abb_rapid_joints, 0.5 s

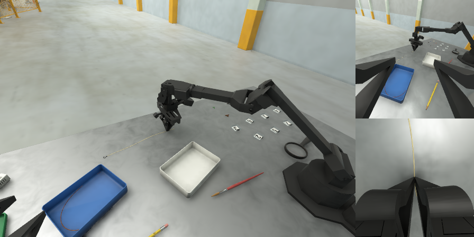R joints 33 55 41 0 85 124, 543 -161 13, -2 -2 -100, 100 -3 -2, 0. L joints 51 -51 158 -9 -6 -166, 242 242 232, 61 -77 -20, -77 -63 8, 66. Camera 28 114 511, 68 -42 -60, -50 -87 5
T_ROB_R: MoveAbsJ [32.7,55.4,40.9,-0.3,85.3,124.2], vmax, fine, tool0;
T_ROB_R: g_MoveTo 0.0;
T_ROB_L: MoveAbsJ [50.7,-50.6,158.4,-9.3,-6.4,-166.4], vmax, fine, tool0;
T_ROB_L: g_MoveTo 66.0;

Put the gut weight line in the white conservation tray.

T_ROB_R: MoveAbsJ [30.3,46.5,45.9,5.6,86.4,118.8], vmax, fine, tool0;
